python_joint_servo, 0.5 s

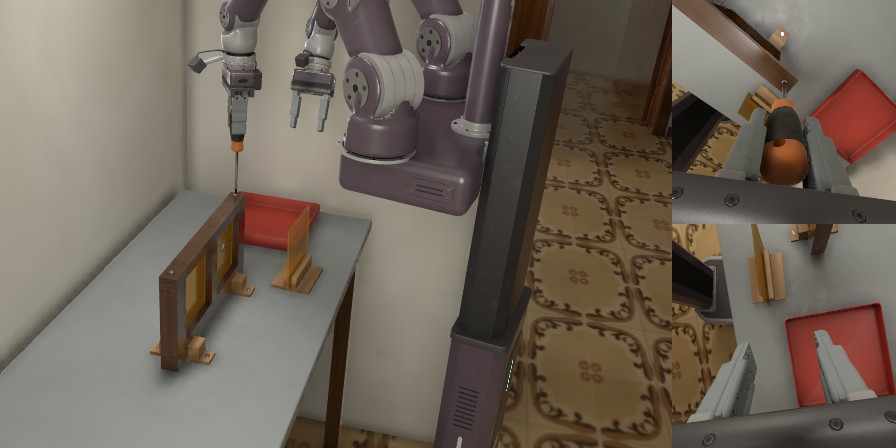R joints 27 38 22 98 30 42 26, 390 -271 312, -8 42 -90, 98 19 0, 54. L joints -30 35 17 88 0 40 -109, 442 -30 370, 0 0 -100, 65 -76 0, 33. Torso joints 935. Base. Camera -326 1354 928, 32 -84 -44, -92 -39 8
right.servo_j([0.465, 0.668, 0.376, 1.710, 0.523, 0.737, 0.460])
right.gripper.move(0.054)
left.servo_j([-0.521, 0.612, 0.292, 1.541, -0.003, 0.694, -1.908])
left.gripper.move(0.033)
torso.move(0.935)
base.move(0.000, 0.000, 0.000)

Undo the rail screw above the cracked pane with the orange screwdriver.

right.servo_j([0.465, 0.669, 0.375, 1.709, 0.522, 0.738, 0.462])
left.servo_j([-0.522, 0.608, 0.304, 1.537, 0.005, 0.691, -0.793])
left.gripper.move(0.000)
